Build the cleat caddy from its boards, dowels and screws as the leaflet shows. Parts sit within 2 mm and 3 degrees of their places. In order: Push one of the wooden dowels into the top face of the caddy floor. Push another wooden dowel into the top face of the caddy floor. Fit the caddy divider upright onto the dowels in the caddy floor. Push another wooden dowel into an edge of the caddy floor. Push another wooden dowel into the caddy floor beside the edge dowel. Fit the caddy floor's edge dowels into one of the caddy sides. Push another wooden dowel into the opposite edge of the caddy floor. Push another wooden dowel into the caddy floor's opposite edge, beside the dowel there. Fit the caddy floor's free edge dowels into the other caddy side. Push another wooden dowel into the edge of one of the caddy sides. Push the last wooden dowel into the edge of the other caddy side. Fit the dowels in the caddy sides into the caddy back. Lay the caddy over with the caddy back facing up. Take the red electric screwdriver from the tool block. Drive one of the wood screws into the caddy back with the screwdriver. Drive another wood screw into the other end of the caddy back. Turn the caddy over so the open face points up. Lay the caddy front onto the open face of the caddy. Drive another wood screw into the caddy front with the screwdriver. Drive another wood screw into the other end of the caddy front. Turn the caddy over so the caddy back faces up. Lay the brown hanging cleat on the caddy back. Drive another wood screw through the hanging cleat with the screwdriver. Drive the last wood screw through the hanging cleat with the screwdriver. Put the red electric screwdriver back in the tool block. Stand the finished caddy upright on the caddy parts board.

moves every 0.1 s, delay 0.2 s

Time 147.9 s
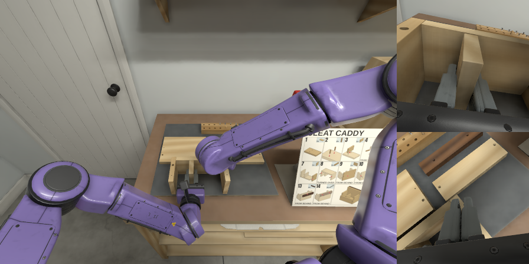C543 R528619342532576556587500450006e573523296 L494642342500521598600500500022e428578290 E485543

hold
R500500500
R500501500
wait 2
R500500500
hold
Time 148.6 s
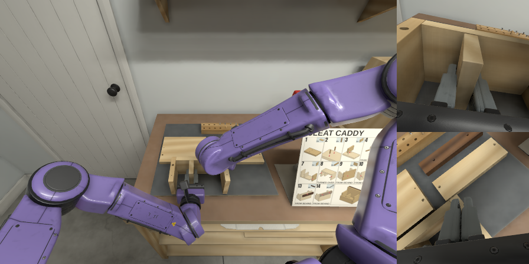C543 R528619342532576556587500450006e573523296 L494642342500521598600500500022e428578290 E485543

hold
R500502500
R500504500
R500506500
R500507500
R500508500
R500508499
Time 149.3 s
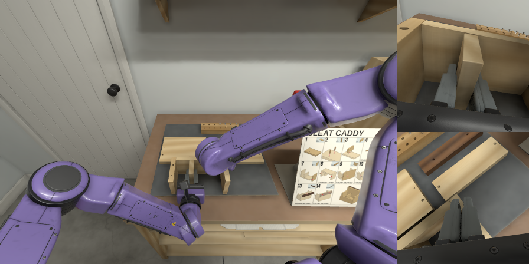C543 R528621342532577556587500450006e572524297 L494642342500521598600500500022e428578290 E485543

R500506499
hold
R500504500
hold
